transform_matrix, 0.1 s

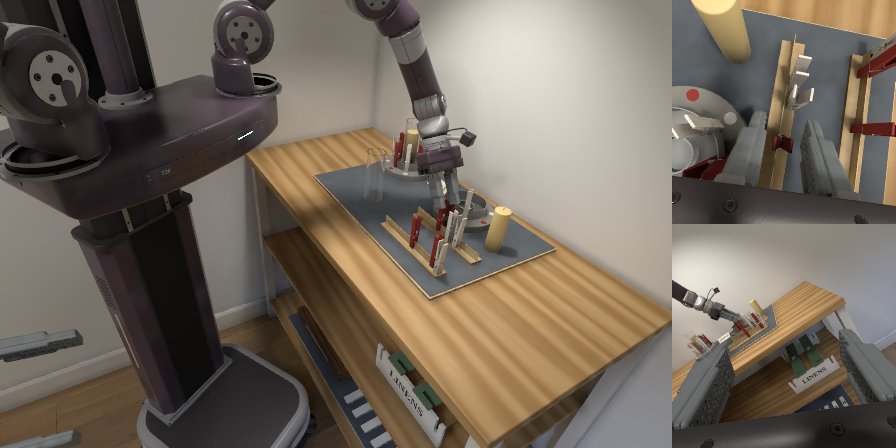R 259 -346 1019, 60 79 -7, 72 -58 -38, 94. L 442 406 924, 43 -26 -86, -52 -85 -1, 33. Base. Camera 625 -408 1408, -42 70 -57, 85 52 2
right matrix: 0.341 0.720 0.605 0.259 -0.179 -0.582 0.793 -0.346 0.923 -0.379 -0.070 1.019; gripper: 0.094
left matrix: 0.735 -0.521 0.433 0.442 -0.454 -0.853 -0.256 0.406 0.503 -0.008 -0.864 0.924; gripper: 0.033
base: 0.000 0.000 0.000

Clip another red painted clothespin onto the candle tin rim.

right matrix: 0.340 0.720 0.605 0.258 -0.179 -0.582 0.793 -0.346 0.923 -0.378 -0.069 1.019
left matrix: 0.735 -0.521 0.434 0.441 -0.454 -0.854 -0.255 0.406 0.503 -0.009 -0.864 0.924; gripper: 0.019
